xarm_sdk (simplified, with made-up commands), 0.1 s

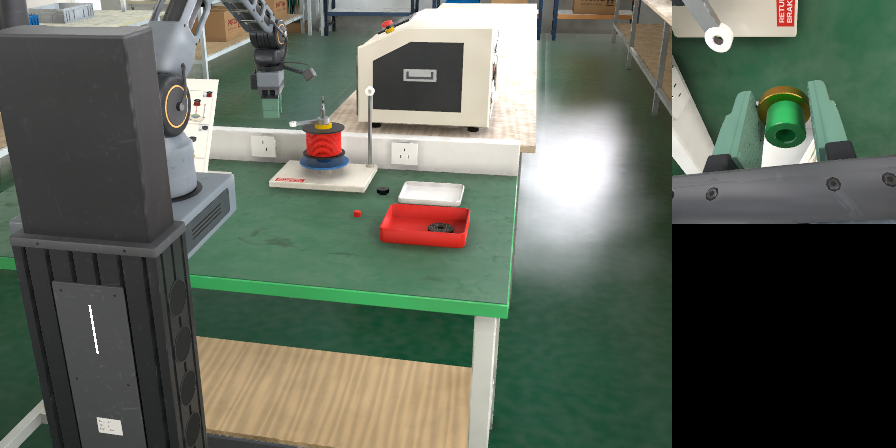R 572 -61 201, 1 0 -100, -98 -18 -1, 37. Base. Camera -1170 -646 651, 90 22 -38, 23 -97 -2
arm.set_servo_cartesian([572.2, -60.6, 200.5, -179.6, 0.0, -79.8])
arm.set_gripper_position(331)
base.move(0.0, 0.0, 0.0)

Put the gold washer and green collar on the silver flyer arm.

arm.set_servo_cartesian([588.2, -93.3, 236.3, -179.7, 0.0, -80.8])
arm.set_gripper_position(260)
